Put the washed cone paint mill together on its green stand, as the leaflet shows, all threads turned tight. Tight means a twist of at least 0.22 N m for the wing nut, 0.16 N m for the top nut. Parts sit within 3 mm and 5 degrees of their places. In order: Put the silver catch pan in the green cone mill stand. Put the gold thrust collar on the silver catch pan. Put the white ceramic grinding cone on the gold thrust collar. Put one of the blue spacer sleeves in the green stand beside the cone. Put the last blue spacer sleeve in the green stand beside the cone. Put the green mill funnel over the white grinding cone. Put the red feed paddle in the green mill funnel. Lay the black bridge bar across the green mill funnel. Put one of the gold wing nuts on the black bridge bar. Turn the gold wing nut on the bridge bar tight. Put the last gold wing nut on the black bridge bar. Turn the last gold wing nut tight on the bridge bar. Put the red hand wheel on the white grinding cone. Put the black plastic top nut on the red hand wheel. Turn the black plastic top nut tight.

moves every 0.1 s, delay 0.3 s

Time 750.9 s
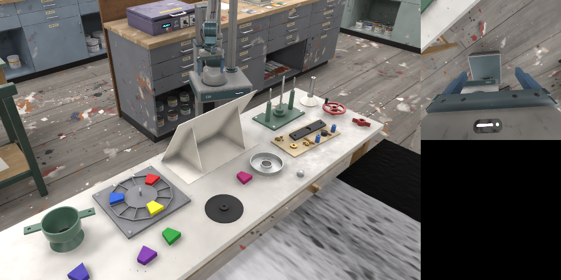C535 R501692671501600500403501476110e506605755

hold
R500498500
R500493500e500493500
R500486500e500486500
R500480500e500480500
R500476500e500479501
R500474500e500478501
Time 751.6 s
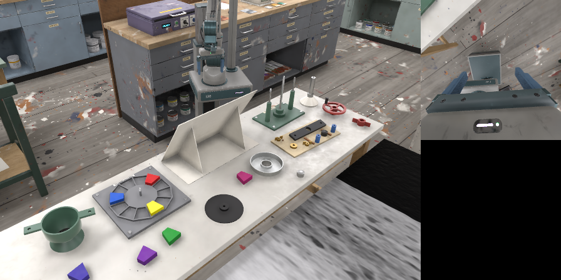C535 R501691671501600500403501476110e506604755

R500476500e500478500
R500477500e500478500
R500478500e500478500
R500478500e500478500
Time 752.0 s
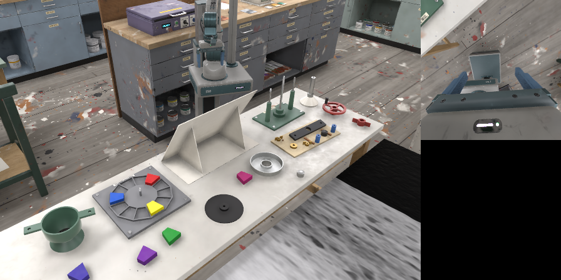C535 R501680671501600500403501476110e506596755

R500479500e500478500
R500479500e500478500
R500479500e500478500
R500479500e500478500
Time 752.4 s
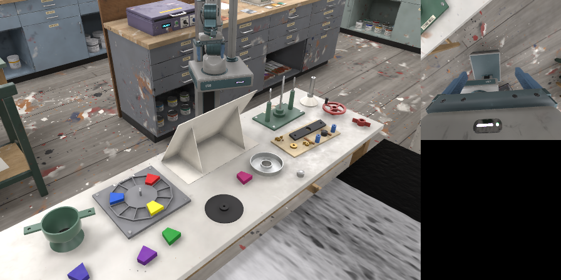C535 R501671671501600500403501476110e506587755

R500479500e500478500
R500479500e500478500
R500481500e500478499
R500486500e500480498
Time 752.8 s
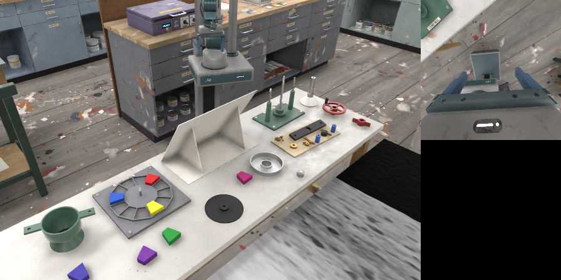C535 R501662671501600500403501476110e506577755

R500493500e500489498
hold
hold
hold
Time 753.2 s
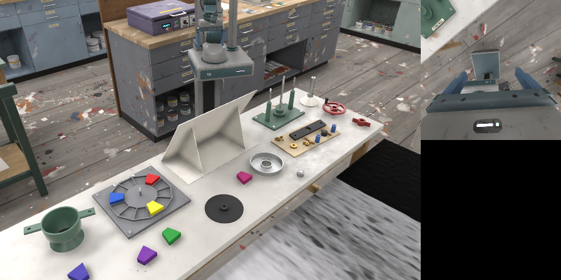C535 R501655671501600500403501476110e506569755

hold
hold
B505500498
B516500494
B530500489
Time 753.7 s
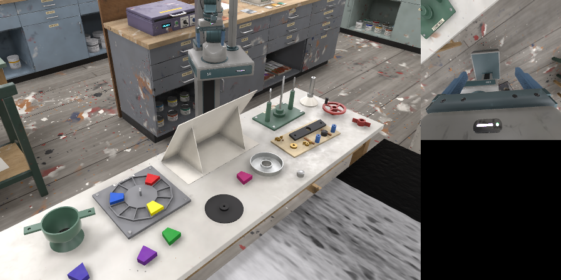C535 R501655671501600500403501476110e506568755

B543499483
B553499479
R499500499 B560499477
B565499477
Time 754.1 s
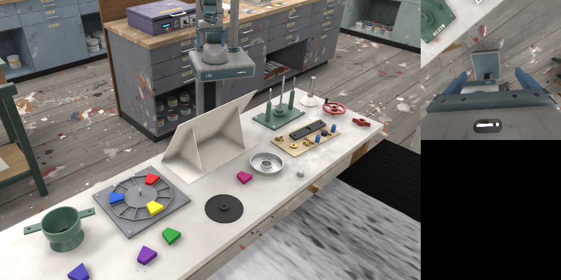C535 R501655663501600500402501478110e508568749

B566498475
B563498476
B556499480
B547499485
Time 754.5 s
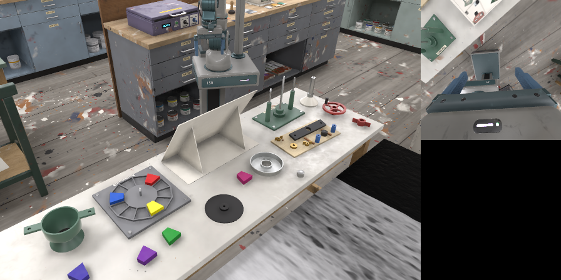C535 R500655638501600500401501484110e512568725

B537500487
B524500491
B510500497
hold
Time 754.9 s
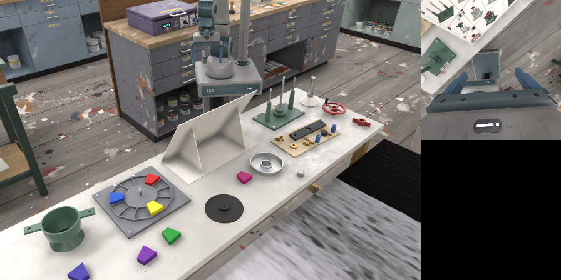C535 R497655617501600500400501490110e514568701

hold
hold
hold
hold
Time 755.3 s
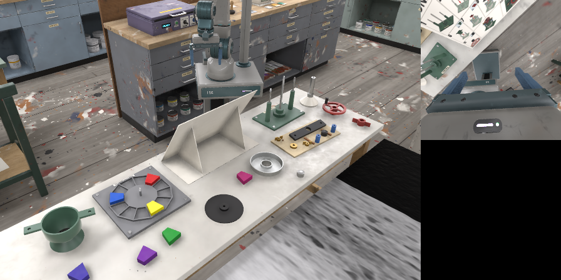C535 R496655613501600500400501491110e514568695

hold
R508499491501497500500
R515498482502494500500
R520498477505489501500
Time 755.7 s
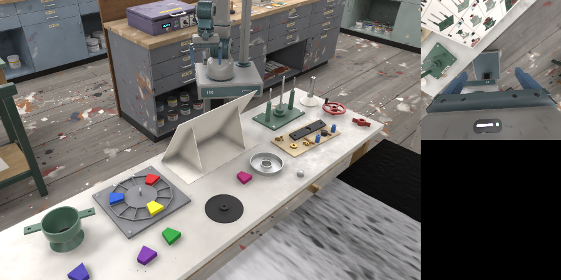C535 R496655613501600500400501491110e515568695

R520498478507485502500
R520498478507482502500
R519498478507482502500
R519499478507482503500
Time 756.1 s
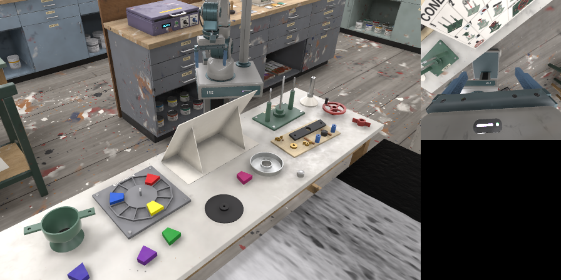C535 R503654606499600505402500480110e514568689

R519499477507482503500
R519499477506482504500
R518500477506482504460
R518500477506482505460
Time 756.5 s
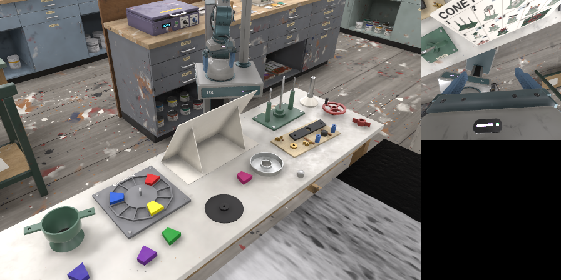C535 R510653598494599513409500458110e513569675

R518501476506482505461
R519501476505482505500
R518501477504482506500
R518501477504482506500
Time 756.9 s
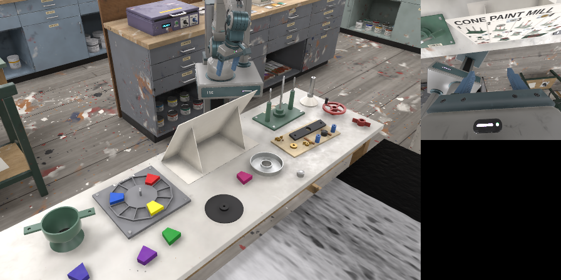C535 R518653589484597520423500436073e514573662

R518502476504482506500
R518503475504482507500
R518503475503482507500
R519503475503482507500
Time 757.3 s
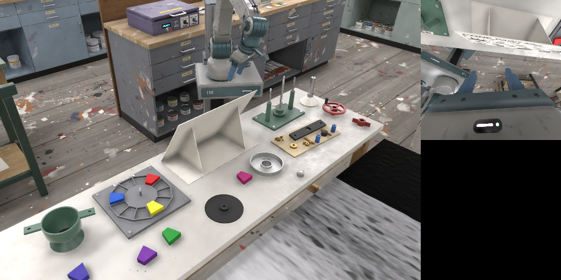C535 R526654578470593520446500416065e518578650

R518503475502481507500
R518504475502481508500
R519504475501482508500
R519506474501482508500
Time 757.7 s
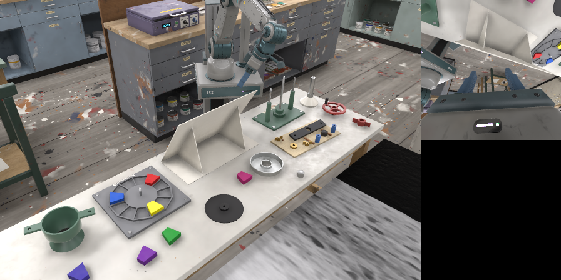C535 R533655569458589516466500406065e524584639

R519510474500482508500
R518522474500483507500
R516535476499484507500
R514547479499486506500
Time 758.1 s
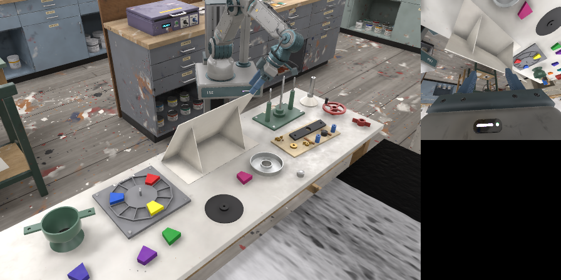C535 R542657557444583503496500400065e532591632

R512552483499488505500
R511554484499489504500
R511554484499490504500
R511554485498490504500
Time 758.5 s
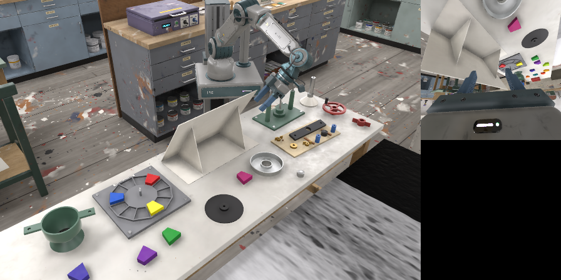C535 R549673547437577489517500401065e539600625

R511554485498490503500
R512554485499490503500
R511553485499492503500
R510546488499495502500e511535486
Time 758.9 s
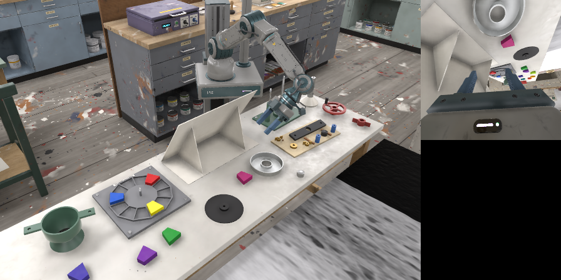C535 R553696541435573479531500405065e545611619

R508536491
R505524494
R503516496
hold
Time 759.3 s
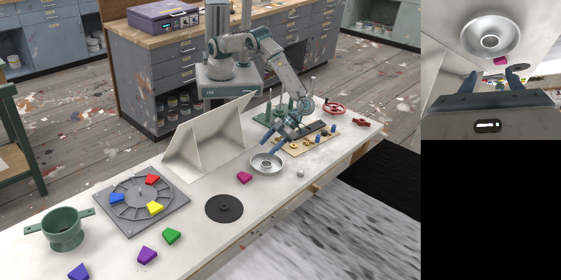C535 R558717536435571472540501408065e551626613

R500502500
R500500500
hold
hold
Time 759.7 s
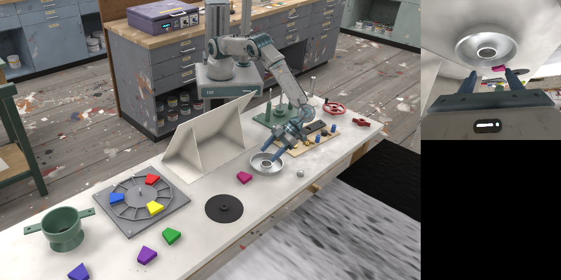C535 R559722534435571472540500408065e553632611

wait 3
R501513503
R501526505500499499500
R501532505
R500525502
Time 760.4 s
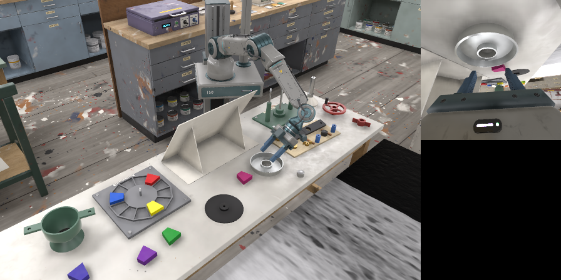C535 R559723534435571472540500408065e553632611

R500516501
hold
hold
R500499500500500500460
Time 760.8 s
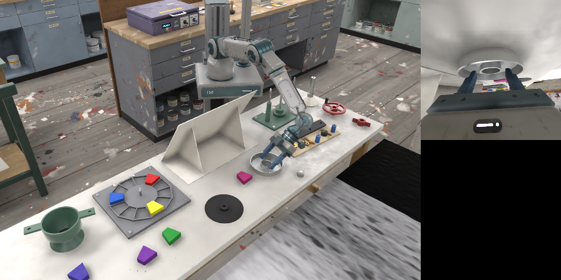C535 R559734536436571472541500409065e555638610

R500499500500500500460
R500500500500500500460
R499500500500500500490
R499500500500500500490
